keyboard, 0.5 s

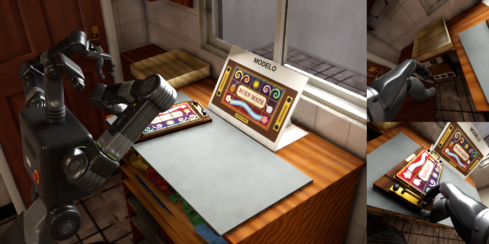R -258 878 1309, 0 100 0, 92 0 39, 29, tips 15 25 125, 24 68 126, 7 70 125, -10 41 62, -22 40 55. L -405 777 1629, 0 100 0, -58 0 -81, 29, tips 15 -25 124, 23 -69 125, 6 -69 126, -10 -40 66, -21 -40 59. Base. Camera 1811, -4 54 84, 100 7 0

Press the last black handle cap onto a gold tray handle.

R> d47 r51 s29 e1 z6 thumb 0 -2 0 index 0 4 0 middle 0 3 0 ring 0 0 2 little 0 0 1 L> x1
